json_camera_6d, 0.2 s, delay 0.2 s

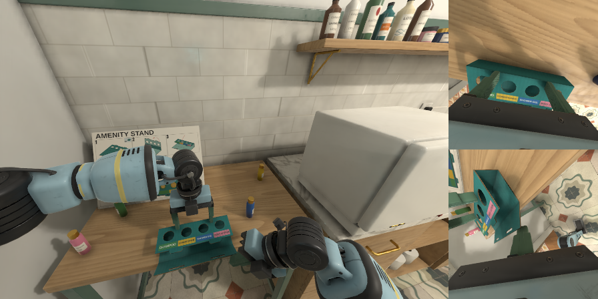R 29 303 408, -64 56 52, 71 69 14, 0. L -95 229 478, 1 90 44, 98 -11 19, 94. Base. Head -1 29. Camera 487, 0 -88 -48
{"right": {"position": [0.029, 0.303, 0.408], "rotation": [0.278, -0.456, 0.845, 0.713, 0.688, 0.136], "gripper": 0.000}, "left": {"position": [-0.095, 0.229, 0.478], "rotation": [-0.221, -0.422, 0.879, 0.975, -0.106, 0.194], "gripper": 0.094}, "base": [0.000, 0.000, 0.000], "head": [-0.025, 0.498]}

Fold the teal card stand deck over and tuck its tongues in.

{"right": {"position": [0.023, 0.281, 0.425], "rotation": [0.283, -0.456, 0.844, 0.712, 0.689, 0.134], "gripper": 0.000}, "left": {"position": [-0.096, 0.243, 0.485], "rotation": [-0.220, -0.409, 0.886, 0.975, -0.106, 0.193], "gripper": 0.095}, "base": [0.000, 0.000, 0.000], "head": [-0.025, 0.498]}
